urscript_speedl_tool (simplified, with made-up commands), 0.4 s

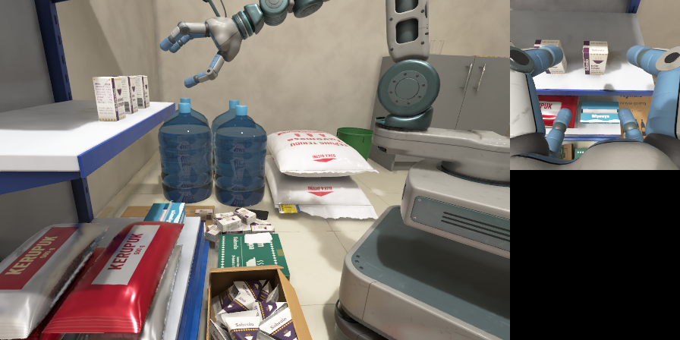R -181 -16 733, -85 53 -6, 31 59 75, 109, tips 0 -64 158, 64 0 157, 0 64 158, -64 0 158. Camera 644, 1 33 94, 100 -4 0

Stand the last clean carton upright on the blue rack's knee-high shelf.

speedl(in_tool([-0.049, 0.048, -0.117, 0.00, 0.00, 0.00]), a=5)
rq_move(81)
set_thumb([0.000, 0.000, 0.000])
set_index([0.000, 0.000, 0.000])
set_middle([0.000, 0.000, 0.000])
set_ring([0.000, 0.000, 0.000])
